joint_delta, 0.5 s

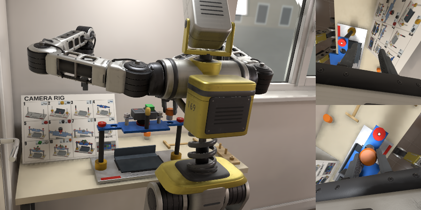R joints 102 9 -102 118 -93 93 153, 328 -27 264, 24 -24 -94, -71 -71 0, 37. L joints 101 63 -88 100 -83 101 -53, 435 322 352, 0 0 -100, 100 -1 0, 50. Torso joints 478. Base. Camera -772 477 668, 88 -36 -30, -35 -93 8

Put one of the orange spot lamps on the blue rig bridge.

R477508467499458482498490 B500500500
